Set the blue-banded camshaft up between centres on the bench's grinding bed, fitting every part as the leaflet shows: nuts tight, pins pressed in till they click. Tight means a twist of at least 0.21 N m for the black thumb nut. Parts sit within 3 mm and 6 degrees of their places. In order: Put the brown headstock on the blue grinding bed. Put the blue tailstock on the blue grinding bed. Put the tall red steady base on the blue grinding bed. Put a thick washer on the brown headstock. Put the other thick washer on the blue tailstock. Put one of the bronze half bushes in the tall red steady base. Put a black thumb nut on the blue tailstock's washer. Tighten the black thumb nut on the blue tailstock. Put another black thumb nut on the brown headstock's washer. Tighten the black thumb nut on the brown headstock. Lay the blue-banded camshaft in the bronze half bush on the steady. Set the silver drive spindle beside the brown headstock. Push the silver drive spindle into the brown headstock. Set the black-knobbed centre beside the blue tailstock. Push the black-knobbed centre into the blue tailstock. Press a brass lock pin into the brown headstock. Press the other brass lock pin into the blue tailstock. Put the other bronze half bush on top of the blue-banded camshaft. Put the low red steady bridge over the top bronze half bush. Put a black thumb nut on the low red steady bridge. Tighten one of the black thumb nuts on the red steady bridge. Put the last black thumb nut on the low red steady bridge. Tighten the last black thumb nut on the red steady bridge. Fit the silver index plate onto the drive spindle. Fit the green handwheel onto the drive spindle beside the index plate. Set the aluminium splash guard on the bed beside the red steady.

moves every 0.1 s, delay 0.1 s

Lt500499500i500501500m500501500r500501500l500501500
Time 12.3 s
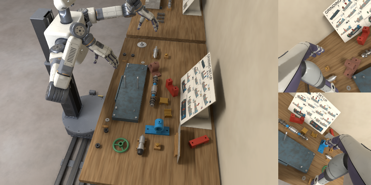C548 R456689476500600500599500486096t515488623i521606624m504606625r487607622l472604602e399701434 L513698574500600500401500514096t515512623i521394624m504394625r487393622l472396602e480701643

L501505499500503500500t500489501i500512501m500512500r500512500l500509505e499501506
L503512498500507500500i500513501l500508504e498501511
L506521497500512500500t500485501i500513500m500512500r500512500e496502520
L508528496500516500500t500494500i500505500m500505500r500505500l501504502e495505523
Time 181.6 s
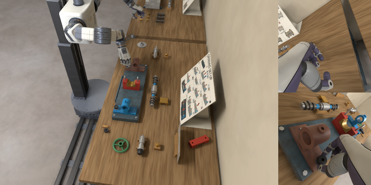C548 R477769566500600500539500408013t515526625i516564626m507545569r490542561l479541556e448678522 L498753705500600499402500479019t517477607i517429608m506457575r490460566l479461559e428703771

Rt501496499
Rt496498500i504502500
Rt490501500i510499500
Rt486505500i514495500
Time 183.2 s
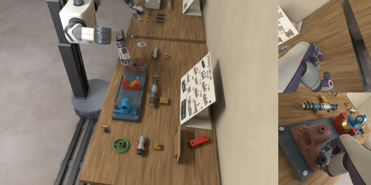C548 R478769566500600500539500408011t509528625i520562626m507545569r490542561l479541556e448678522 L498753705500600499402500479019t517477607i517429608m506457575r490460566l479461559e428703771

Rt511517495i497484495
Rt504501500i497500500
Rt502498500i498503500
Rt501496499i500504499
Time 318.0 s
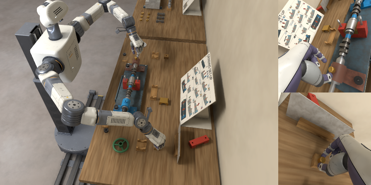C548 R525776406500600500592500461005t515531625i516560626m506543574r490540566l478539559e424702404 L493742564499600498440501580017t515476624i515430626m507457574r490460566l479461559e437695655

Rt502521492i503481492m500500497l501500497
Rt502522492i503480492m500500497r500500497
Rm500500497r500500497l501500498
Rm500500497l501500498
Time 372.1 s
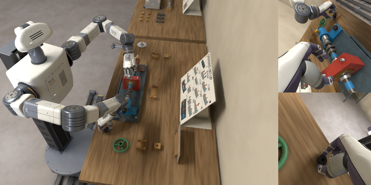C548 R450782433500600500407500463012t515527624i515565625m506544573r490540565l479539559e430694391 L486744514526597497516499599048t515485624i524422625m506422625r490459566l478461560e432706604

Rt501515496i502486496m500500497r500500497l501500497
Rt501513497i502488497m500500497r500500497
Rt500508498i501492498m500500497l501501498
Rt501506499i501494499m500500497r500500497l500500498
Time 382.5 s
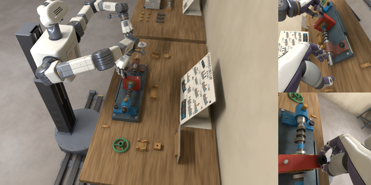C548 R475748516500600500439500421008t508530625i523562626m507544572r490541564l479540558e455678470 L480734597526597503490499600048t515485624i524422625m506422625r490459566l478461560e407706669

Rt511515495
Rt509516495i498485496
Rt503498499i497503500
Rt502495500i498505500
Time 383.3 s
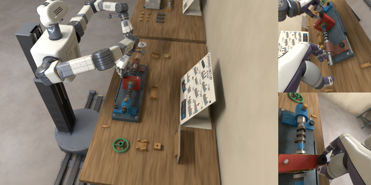C548 R475748516500600500439500421019t514523625i517569626m507544572r490541564l479540558e455678470 L480734597526597503490499600048t515485624i524422625m506422625r490459566l478461560e407706669

Rt486508500i514492500
Rt495510500i505491499
Rt505513499i496488497
Rt512515498i492485495
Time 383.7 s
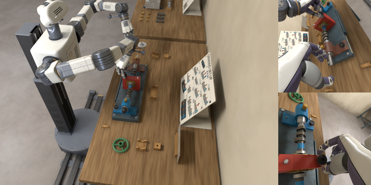C548 R475748517500600500439500421006t499532625i532560626m507544572r490541564l479540558e455678470 L480734597526597503490499600048t515485624i524422625m506422625r490459566l478461560e407706669

Rt513509499i493488496
hold
Rt513508499i493489496
Rt513509497i492489495
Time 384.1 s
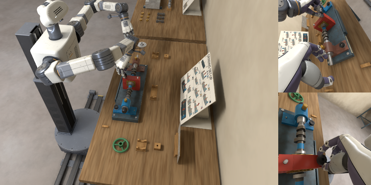C548 R475748516500600500439500421003t503534625i529559626m507544572r490541564l479540558e455678470 L480734597526597503490499600048t515485624i524422625m506422625r490459566l478461560e407706669

Rt514510497i492488495
Rt514511496i493488495
Rt513513496i494487495
Rt512514495i495486495
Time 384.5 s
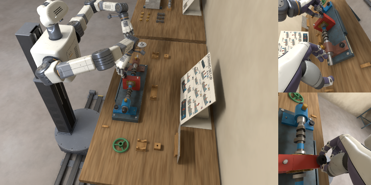C548 R475748516500600500439500421008t508530625i523562626m507544572r490541564l479540558e455678470 L480734597526597503490499600048t515485624i524422625m506422625r490459566l478461560e407706669

Rt510515495
Rt505498500i497501500
Rt503496500i498504500
Rt502495500i499506500
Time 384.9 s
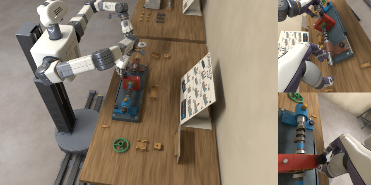C548 R475748517499600500439500421013t515527625i515565626m507544572r490541564l479540558e455678470 L480734597526597503490499600048t515485624i524422625m506422625r490459566l478461560e407706669

Rt498496500i502504500
Rt491499500i509501500
Rt484504500i514496500
Rt484508500i515492500
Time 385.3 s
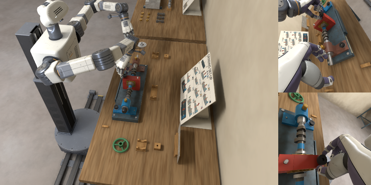C548 R475748516500600500439500421019t511523625i521569626m507544572r490541564l479540558e455678470 L480734597526597503490499600048t515485624i524422625m506422625r490459566l478461560e407706669

Rt491509500i508492500
Rt502512499i500489498
Rt510515498i493486496
Rt512514498i492485495
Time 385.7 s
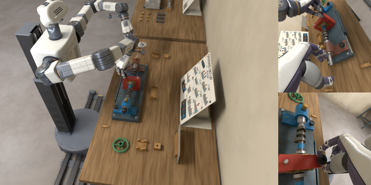C548 R475748516500600500439500421003t501534625i531559625m507544572r490541564l479540558e455678470 L480734597526597503490499600048t515485624i524422625m506422625r490459566l478461560e407706669

Rt512507499i493488496
Rt512507499i493489496
Rt512508498i492489495
Rt512509497i492488495
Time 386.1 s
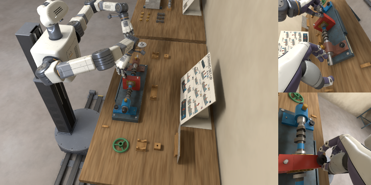C548 R475748516500600500439500421004t504533625i528560626m507544572r490541564l479540558e455678470 L480734597526597503490499600048t515485624i524422625m506422625r490459566l478461560e407706669

Rt512511496i492488494
Rt512513496i493487495
Rt512514495i495486495
hold
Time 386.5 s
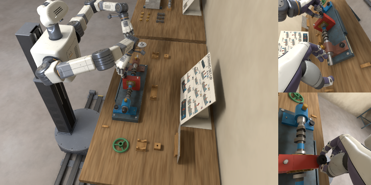C548 R475748516500600500439500421010t510529625i520563626m507544572r490541564l479540558e455678470 L480734597526597503490499600048t515485624i524422625m506422625r490459566l478461560e407706669

R500500500t508516495i500485496
Rt502497500i498503500
Rt501494500i498506500
Rt499495500i499505500
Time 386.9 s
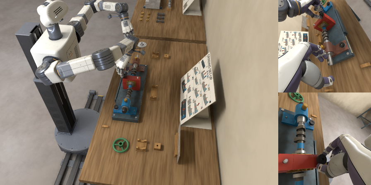C548 R475748517500600500439500421013t517527625i515565626m507544572r490541564l479540558e455678470 L480734597526597503490499600048t515485624i524422625m506422625r490459566l478461560e407706669

Rt493497500i505503500
Rt486502500i513498500
Rt483507500i516494500
Rt488509500i512492500
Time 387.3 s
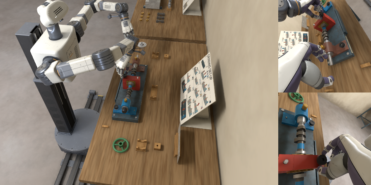C548 R475748516500600500439500421017t507524625i524568626m507544572r490541564l479540558e455678470 L480734597526597503490499600048t515485624i524422625m506422625r490459566l478461560e407706669

Rt497510500i503490499
Rt507513499i495487497
Rt512515498i492485495
Rt512508499i493489496
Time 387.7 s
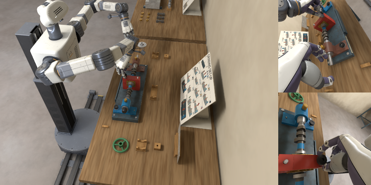C548 R475748516500600500439500421001t501535625i530558625m507544572r490541564l479540558e455678470 L480734597526597503490499600048t515485624i524422625m506422625r490459566l478461560e407706669

Rt512507499
Rt512507498i493489495
Rt513509497i493489495
Rt513510497i492489495
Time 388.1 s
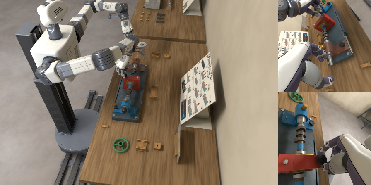C548 R475748516500600500439500421005t504532625i527560626m507544572r490541564l479540558e455678470 L480734597526597503490499600048t515485624i524422625m506422625r490459566l478461560e407706669

Rt513512496i492488495
Rt513513496
Rt511515495i496486495
Rt509516495
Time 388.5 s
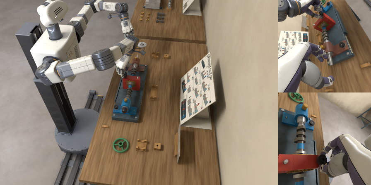C548 R475748516500600500439500421011t511528625i519563626m507544572r490541564l479540558e455678470 L480734597526597503490499600048t515485624i524422625m506422625r490459566l478461560e407706669

Rt504499499i497502500
Rt503496499i499505500
Rt501495500i499506500
Rt496497500i503504500
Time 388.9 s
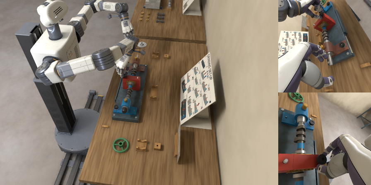C548 R475748517500600500439500421016t517525624i515566626m507544572r490541564l479540558e455678470 L480734597526597503490499600048t515485624i524422625m506422625r490459566l478461560e407706669

Rt489500500i510500500
Rt483505500i515495500
Rt485508500i515493500
Rt493510500i507492500
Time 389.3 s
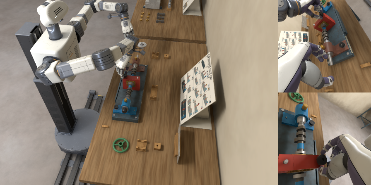C548 R475748517500600500439500421015t503525625i527566626m507544572r490541564l479540558e455678470 L480734597526597503490499600048t515485624i524422625m506422625r490459566l478461560e407706669

Rt504513499i498489498
Rt511515499i492485496
Rt513509499i492487496
hold
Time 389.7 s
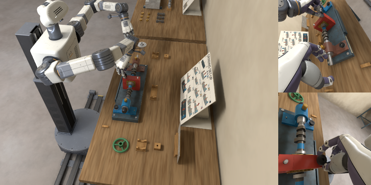C548 R475748516500600500439500421002t502535624i530559626m507544572r490541564l479540558e455678470 L480734597526597503490499600048t515485624i524422625m506422625r490459566l478461560e407706669

Rt512508499i493489496
Rt512509498i493488495
Rt513509497i493488495
Rt514511496i493488494
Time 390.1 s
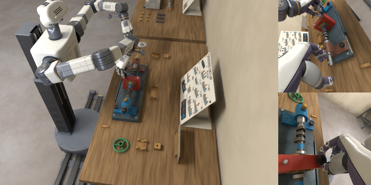C548 R475748516500600500439500421005t505532625i526561626m507544572r490541564l479540558e455678470 L480734597526597503490499600048t515485624i524422625m506422625r490459566l478461560e407706669

Ri493487495
Rt512513496i494486495
Rt511515495
R501500500t506498500i497501500
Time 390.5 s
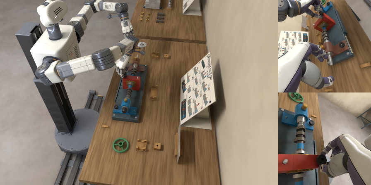C548 R475748517500600500439500421010t512529625i517564626m507544572r490541564l479540558e455678470 L480734597526597503490499600048t515485624i524422625m506422625r490459566l478461560e407706669

Rt504496500i499503500
Rt503494500i499505500
Rt499496500i500504500
Rt492499500i507502500
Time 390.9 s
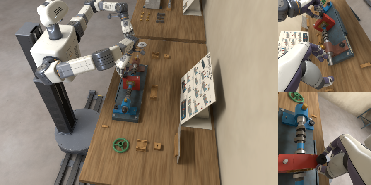C548 R475748517500600500439500421017t517524625i515568626m507544572r490541564l479540558e455678470 L480734597526597503490499600048t515485624i524422625m506422625r490459566l478461560e407706669

Rt485503500i514497500
Rt484507500i516493500
Rt489509500i510492500
Rt499511499i501490498
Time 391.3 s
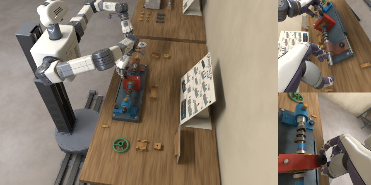C548 R475748517500600500439500421013t501527625i531564626m507544572r490541564l479540558e455678470 L480734597526597503490499600048t515485624i524422625m506422625r490459566l478461560e407706669

Rt508514499i493486497
Rt512515498i491485495
Rt512508499i493488496
hold
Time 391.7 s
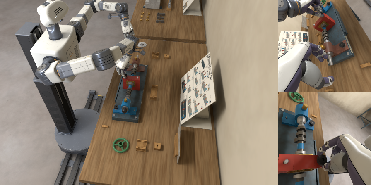C548 R475748516500600500439500421002t502535625i529559626m507544572r490541564l479540558e455678470 L480734597526597504490499600048t515485624i524422625m506422625r490459566l478461560e407706669

Rt512508498i493488495
Rt512509497i492488495
Rt512510496i492488494
Rt512512496i493487495
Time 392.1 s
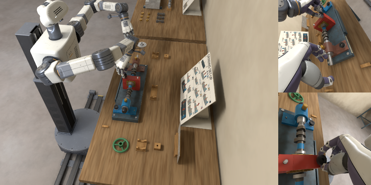C548 R475748516500600500439500421006t506531625i526561626m507544572r490541564l479540558e455678470 L480734597526597503490499600048t515485624i524422625m506422625r490459566l478461560e407706669

Rt512514496i495486495
Rt510515495
Rt508516495i499485495
Rt502498500i498502500
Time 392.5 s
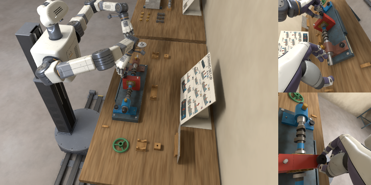C548 R475748517500600500439500421011t515528625i517564626m507544572r490541564l479540558e455678470 L480734597526597503490499600048t515485624i524422625m506422625r490459566l478461560e407706669

Rt501495500i498505500
Rt500494500i499505500
Rt495496500i504503500
Rt487501500i511499500
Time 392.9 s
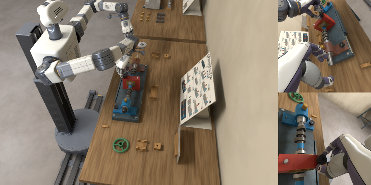C548 R475748517500600500439500421018t516523625i515568626m507544572r490541564l479540558e455678470 L480734597526597503490499600048t515485624i524422625m506422625r490459566l478461560e407706669

Rt483506500i516495500
Rt486508500i514493500
Rt495510499i505491499
Rt506513499i496488498
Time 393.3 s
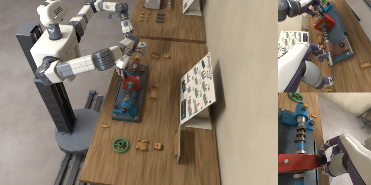C548 R475748517500600500439500421011t498528625i532563626m507544572r490541564l479540558e455678470 L480734597526597503490499600048t515485624i524422625m506422625r490459566l478461560e407706669

Rt512515498i492485496
Rt513508499i493488496
hold
Rt512508498i493489495
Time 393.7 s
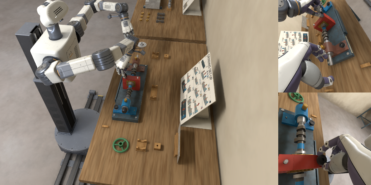C548 R475748516500600500439500421002t503535625i529558626m507544572r490541564l479540558e455678470 L480734597526597503490499600048t515485624i524422625m506422625r490459566l478461560e407706669

Rt512509498i492489495
Rt513510497i492489495
Rt513511496i492488495
Rt513513496i494487495
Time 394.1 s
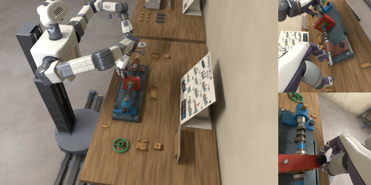C548 R475748516500600500439500421008t507530625i524562626m507544572r490541564l479540558e455678470 L480734597526597503490499600048t515485624i524422625m506422625r490459566l478461560e407706669

Rt512514495i495486495
Rt510516495
Rt504499500i497502500
Rt502497500i499505500
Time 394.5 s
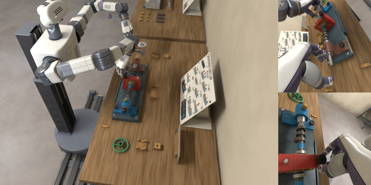C548 R475748517499600500439500421011t516528625i515563626m507544572r490541564l479540558e455678470 L480734597526597503490499600048t515485624i524422625m506422625r490459566l478461560e407706669

R501500499t501495500i499506500
Rt498496500i502504500
Rt491499500i509501500
Rt484504500i514496500
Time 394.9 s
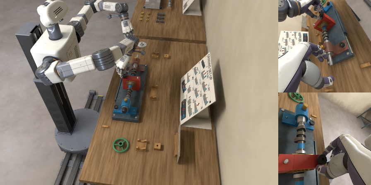C548 R475748516500600500439500421019t515523625i516569626m507544572r490541564l479540558e455678470 L480734597526597503490499600048t515485624i524422625m506422625r490459566l478461560e407706669

Rt483508500i515492500
Rt491509499i509491499
Rt502512499i500489498
Rt510515498i493486496
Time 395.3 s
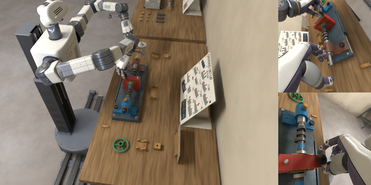C548 R475748517500600500439500421007t498531625i532561625m507544572r490541564l479540558e455678470 L480734597526597503490499600048t515485624i524422625m506422625r490459566l478461560e407706669

Rt511514498i491485495
Rt512508499i492488496
Rt513507499
Rt513508498i493488495
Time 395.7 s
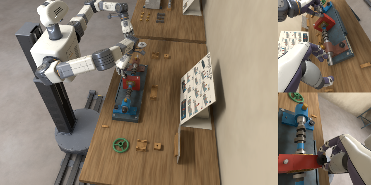C548 R475748516500600500439500421003t502534624i529560626m507544572r490541564l479540558e455678470 L480734597526597503490499600048t515485624i524422625m506422625r490459566l478461560e407706669

Rt513509497i493488495
Rt513511497i492488495
Rt513512496i493487495
Rt513513496i495486495
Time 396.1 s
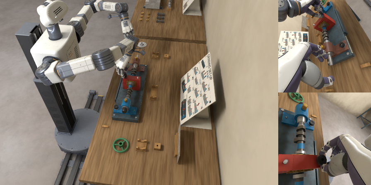C548 R475748516500600500439500421009t508530625i522563626m507544572r490541564l479540558e455678470 L480734597526597503490499600048t515485624i524422625m506422625r490459566l478461560e407706669

Rt511515495i497485495
hold
Rt503497500i498503500
Rt501494500i499505500
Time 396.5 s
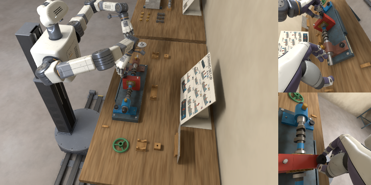C548 R475748517500600500439500421011t517528625i515564626m507544572r490541564l479540558e455678470 L480734597526597503490499600048t515485624i524422625m506422625r490459566l478461560e407706669

Rt499495500i500505500
Rt493497500i506503500
Rt486502500i513498500
Rt483507500i516494500
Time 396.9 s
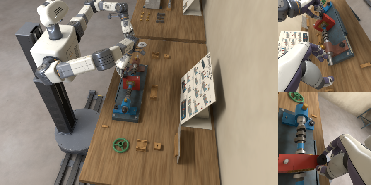C548 R475748517500600500439500421019t513523625i518569626m507544572r490541564l479540558e455678470 L480734597526597503490499600048t515485624i524422625m506422625r490459566l478461560e407706669

Rt488509500i512492500
Rt498510499i503490499
Rt507513499i495487497
Rt511515498i491485495
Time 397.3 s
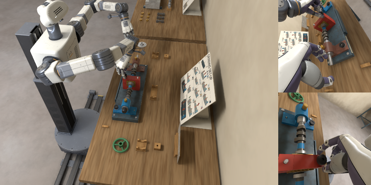C548 R475748517500600500439500421004t500533625i531559626m507544572r490541564l479540558e455678470 L480734597526597503490499600048t515485624i524422625m506422625r490459566l478461560e407706669

Rt512508499i493489496
Ri493489496
Rt512507499i493489496
Rt513509497i493489495
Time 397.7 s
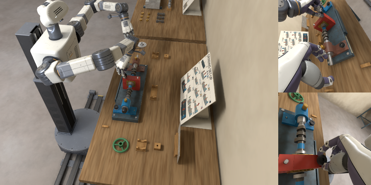C548 R475748516500600500439500421003t504534625i528559626m507544572r490541564l479540558e455678470 L480734597526597503490499600048t515485624i524422625m506422625r490459566l478461560e407706669

Ri493488495
Rt513512496i493488495
Rt513513496i494487495
Rt511515495i495486495
